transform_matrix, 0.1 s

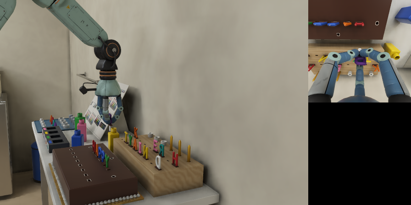R 474 93 182, 1 0 -100, 49 87 0, 6, tips 0 -11 145, 9 4 144, -11 7 146. Base. Camera 175 -924 433, 42 89 -17, 91 -42 2
matrix: -0.872 0.490 0.007 0.474 0.490 0.872 -0.002 0.093 -0.007 0.002 -1.000 0.182; gripper: 0.006; thumb: 0.000 -0.011 0.145; index: 0.009 0.004 0.144; middle: -0.011 0.007 0.146
base: 0.000 0.000 0.000

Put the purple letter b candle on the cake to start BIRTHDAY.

matrix: -0.872 0.490 0.008 0.425 0.490 0.872 -0.001 0.114 -0.008 0.003 -1.000 0.173; gripper: 0.000; thumb: 0.000 -0.008 0.144; index: 0.006 0.003 0.143; middle: -0.007 0.004 0.143
